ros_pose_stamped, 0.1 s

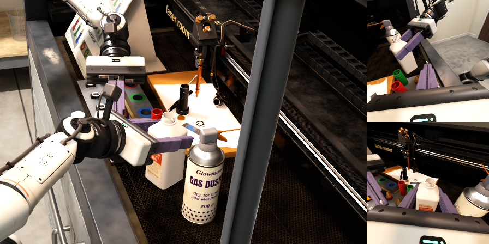R 569 63 106, 64 67 -37, 72 -69 0, 60. L 447 118 74, 14 -88 -45, -99 -16 0, 1. Base. Camera 559 -793 726, 2 82 -57, 100 3 8
right_pose: {position: {x: 0.5686, y: 0.0626, z: 0.1058}, orientation: {x: -0.761, y: -0.324, z: -0.517, w: 0.221}}
right_gripper: {position: 0.0601}
left_pose: {position: {x: 0.4473, y: 0.1181, z: 0.0735}, orientation: {x: 0.647, y: -0.553, z: 0.400, w: 0.340}}
left_gripper: {position: 0.0012}
base: {forward: 0.0000, left: 0.0000, turn_left: 0.000}

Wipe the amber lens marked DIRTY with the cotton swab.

right_pose: {position: {x: 0.5688, y: 0.0627, z: 0.1057}, orientation: {x: -0.761, y: -0.323, z: -0.517, w: 0.222}}
right_gripper: {position: 0.0480}
left_pose: {position: {x: 0.4580, y: 0.1198, z: 0.0726}, orientation: {x: 0.647, y: -0.554, z: 0.398, w: 0.340}}
left_gripper: {position: 0.0000}
